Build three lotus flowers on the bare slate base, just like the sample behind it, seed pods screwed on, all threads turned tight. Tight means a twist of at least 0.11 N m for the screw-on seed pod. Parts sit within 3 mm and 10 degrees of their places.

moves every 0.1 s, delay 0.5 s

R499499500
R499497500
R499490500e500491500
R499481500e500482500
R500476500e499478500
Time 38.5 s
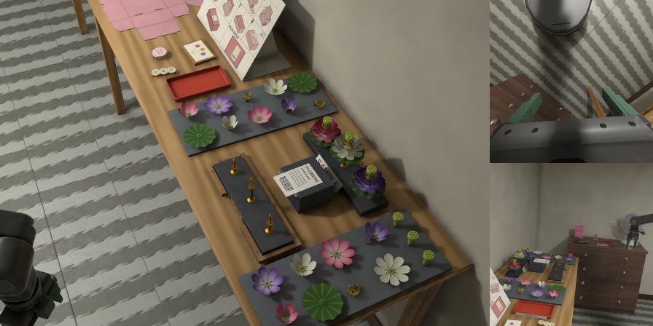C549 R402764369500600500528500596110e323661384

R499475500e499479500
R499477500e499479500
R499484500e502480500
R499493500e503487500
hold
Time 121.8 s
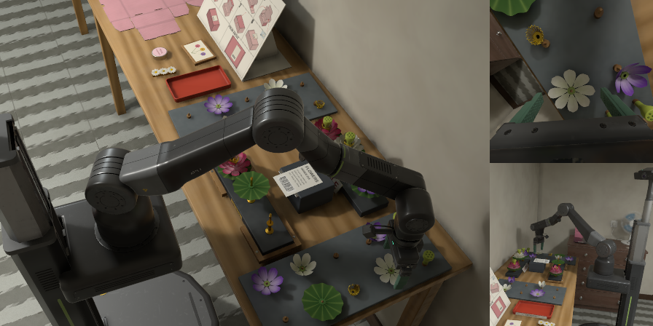C549 R596802425500600500495500600103e520694446

hold
R499499500500500500480
hold
hold
hold
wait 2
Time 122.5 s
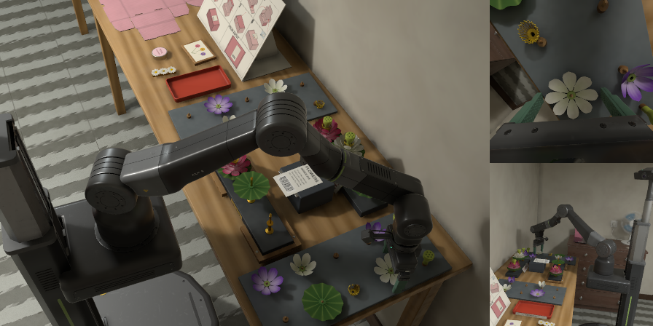C549 R596806425500600500495500600103e522696446

hold
hold
hold
hold
hold
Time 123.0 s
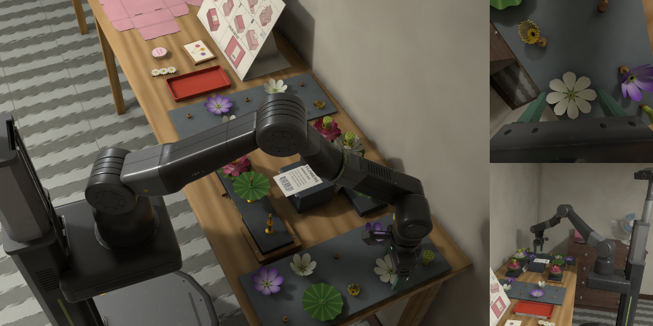C549 R596806425500600500495500600087e522697446

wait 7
R498490501
R495480502
R490479506
R492489506
hold
R499500500
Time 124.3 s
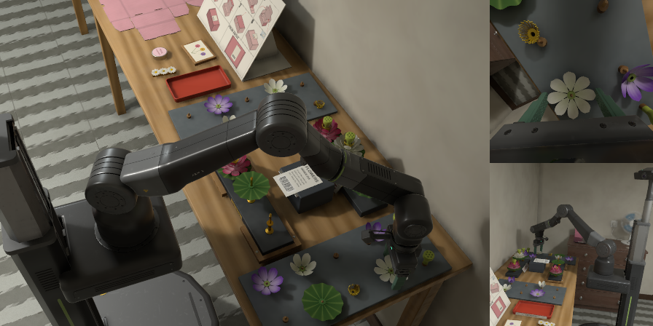C549 R596806425500600500495500600084e522697446

hold
hold
R495494503
R490488507
R480483513
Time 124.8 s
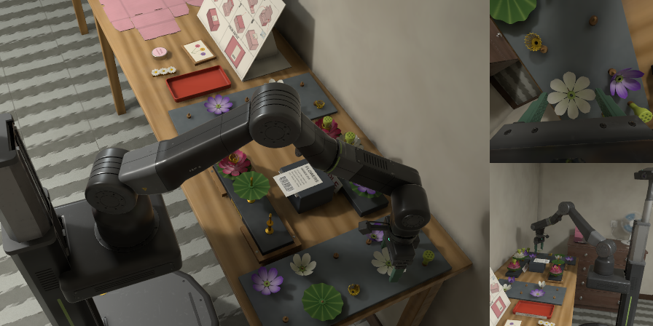C549 R594800427500600500495500600084e518691447

R469482519
R462481524500499500500
R459482526
R458484526
R457485527
R457486527500499500500
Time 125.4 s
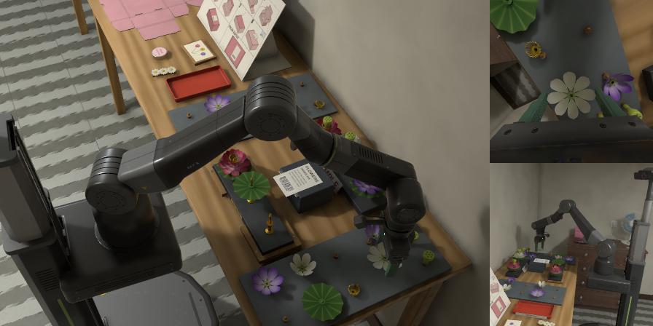C549 R589796429500600500495500600084e514685449

R458487527
R458488527
R457488527
R457489527
R457489527500499501500
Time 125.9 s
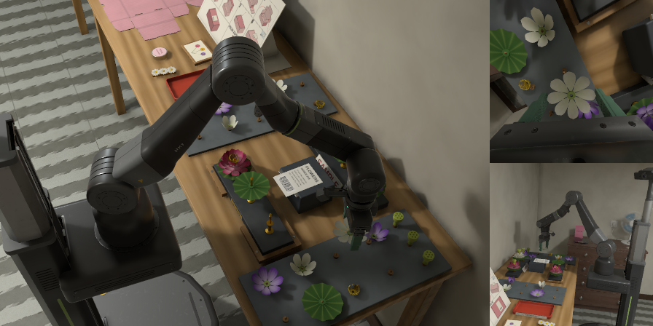C549 R567787443500600500494500600084e498668456

R457490527
R456491526
R457492526501499500500
R457493527
R460496525
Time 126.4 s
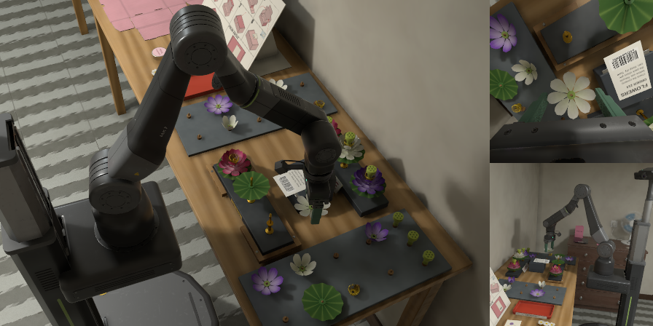C549 R544781458501600500493500600084e479655462

R465499522
R474503516
R484506510
R492505505
hold
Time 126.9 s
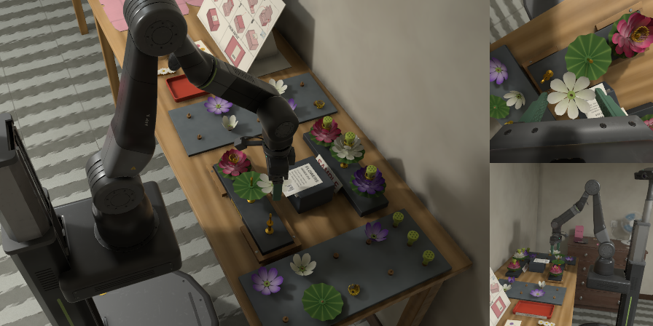C549 R521776472501600500492500600084e460648465

hold
hold
hold
R500500499
R501501499
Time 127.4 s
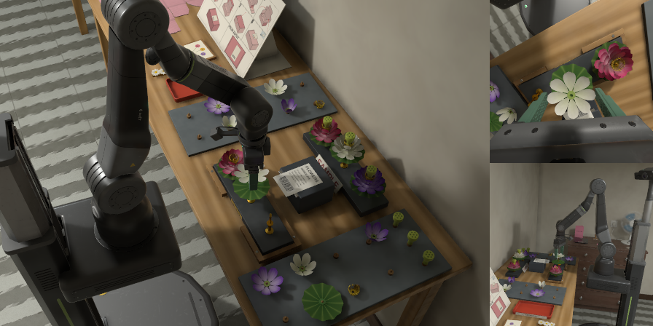C549 R508778480500600500492500600084e453646467

hold
hold
hold
R499502500
R499505500
R500506499
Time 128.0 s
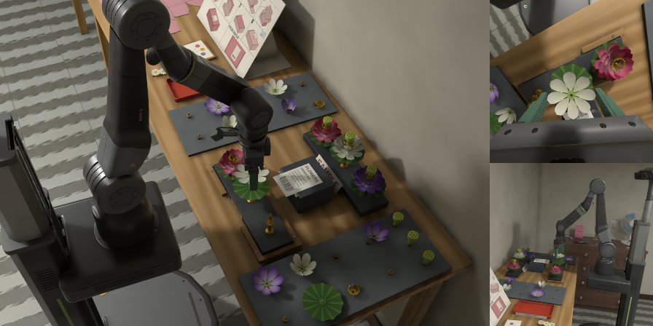C549 R509778480500600500491500600084e453646467

R500506499
hold
hold
hold
R499508500
R499516500
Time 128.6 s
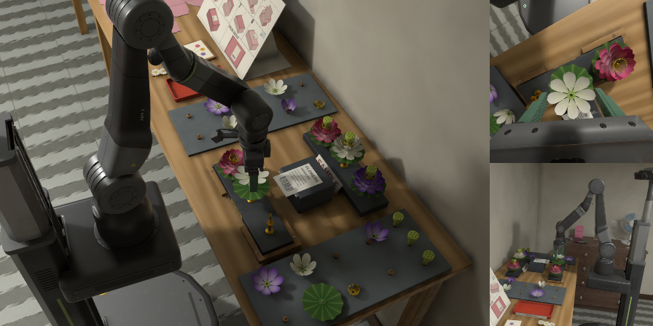C549 R509780480500600500491500600084e455646468

R500517500
R500514500500500500517
R500508500
hold
hold
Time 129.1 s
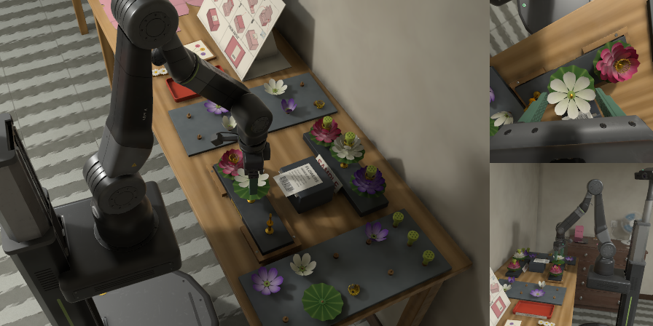C549 R508783480500600500492500600084e457647469

hold
hold
hold
hold
R499490499
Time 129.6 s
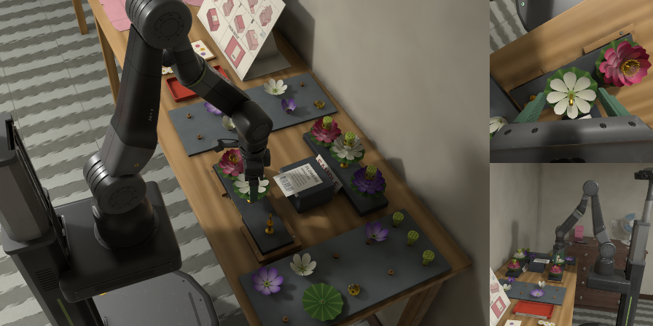C549 R509788480500600500492500600094e463650472

R499480500
R499477502
R501479507500499500488
R504485522500497500500
R507492538500495500500
R509498548500495500500
R510501551500495500500
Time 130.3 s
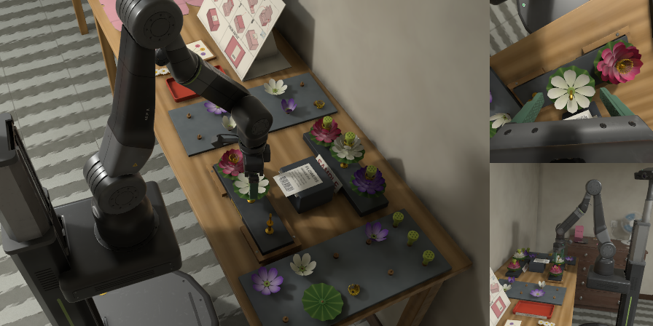C549 R508783480500600500492500600101e459648470

R510502552500494500500
R510503552500494500500
R510505552501494500500
R510505552501494500500
R510506551501494500500
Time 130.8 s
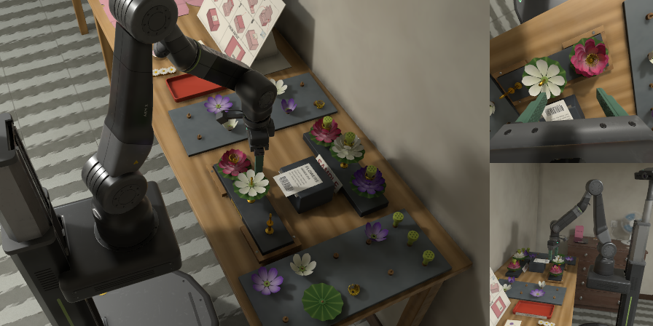C549 R512777498500600500485500599089e456648474

R510506551501495500500
R510507551501495500500
R510507552501494500500
R509508551500494500500
R509508551500494500500
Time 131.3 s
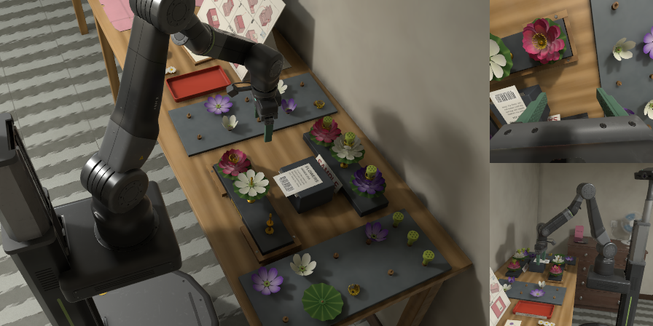C549 R517780527500600499473501596089e462654490

R510509550501494500500
R510509550501494500500
R509510550501495499500
R509512549501495499500
R508513544501495500500
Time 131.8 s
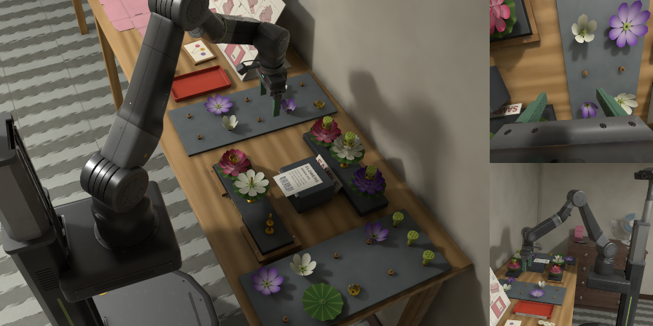C549 R523784556500600499463501593089e468666507

R507513537501495500500
R505512525
R503510514
R501505506
hold
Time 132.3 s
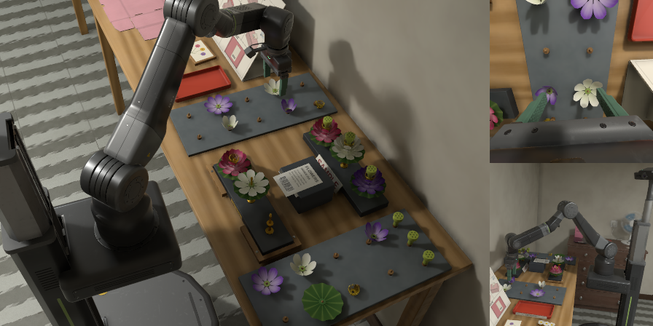C549 R528791584500600499454501589089e473683524

R499499499500499500500
hold
hold
hold
hold
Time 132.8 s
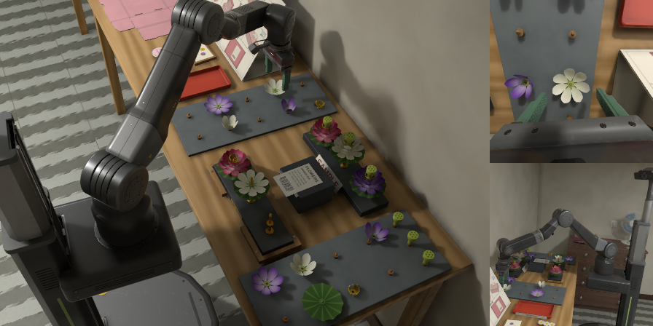C549 R530796594500600500451500587089e475695533

R500498498
R500498497
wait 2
R499498499
hold
R499502499
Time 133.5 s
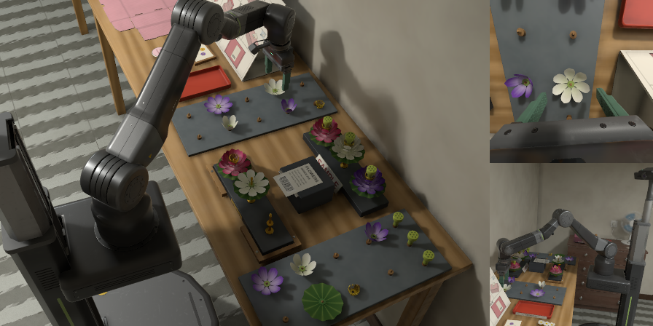C549 R530796594500600500450500587089e475695533

R499508499
R499513499
R499514499
R500512499
R500509499
R499506499
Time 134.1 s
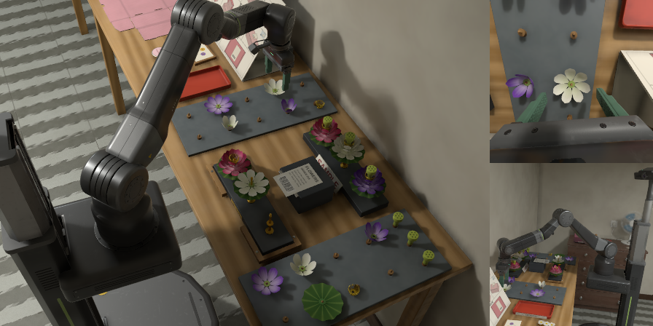C549 R530796594500600500450500587089e475695533

R499502499
hold
hold
R500498499500500500482
hold
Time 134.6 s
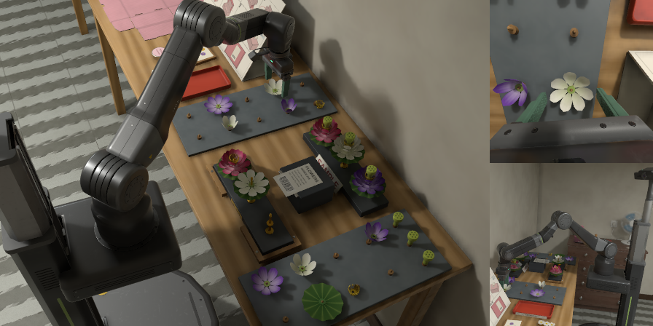C549 R530803594500600500450500587089e476698534

hold
hold
hold
hold
hold
hold
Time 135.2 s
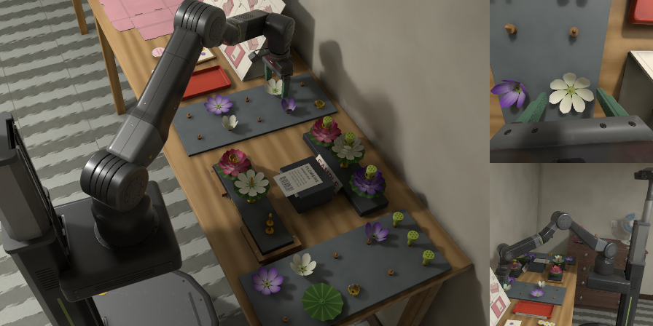C549 R530804594500600499450500587089e476699535

hold
hold
hold
hold
hold
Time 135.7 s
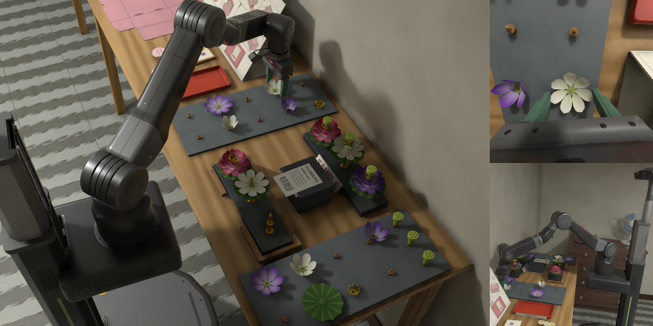C549 R530804594500600499450500587073e476699535

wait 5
R499490498
R499481495501501500500
R496475482501502500500
R493473467500503500500
R491474456500504500500
R491478450500505500500
R491482448500505500500
R490483448499504500500
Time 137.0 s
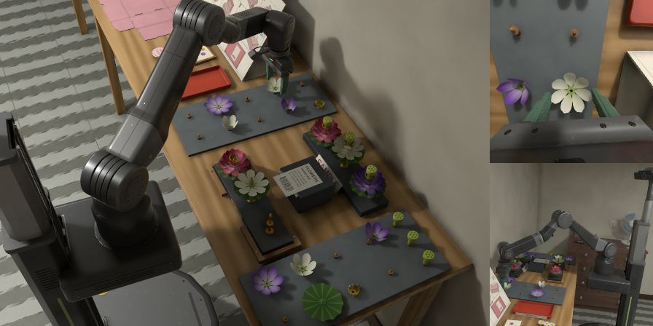C549 R530800593500600500450500587071e475696533

R489484447499504500500
R489485447500504500500
R490487446500504500500
R490488446499504500500
R490488446499505500500
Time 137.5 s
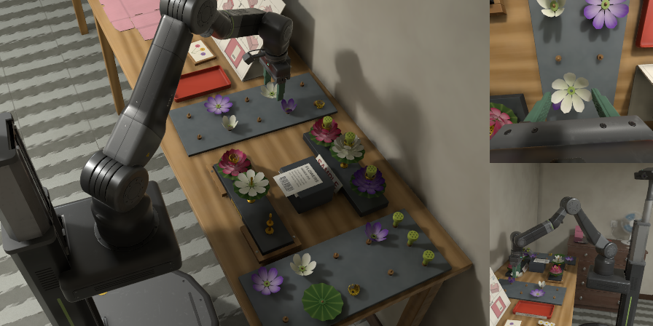C549 R526788570500600501457499590071e471675517

R489488447500505500500
R489489446500504501500
R489490446499504501500
R490491446499505500500
R490492446499505500500
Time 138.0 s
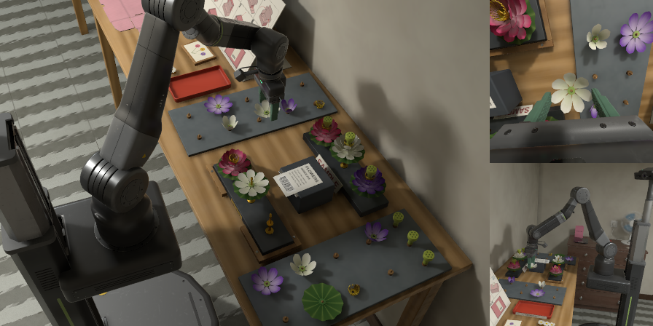C549 R521781541501600500464500593071e465660499

R490494446499504500500
R489495447499504500500
R490497450500504500500
R492500457500504500500
R495504470
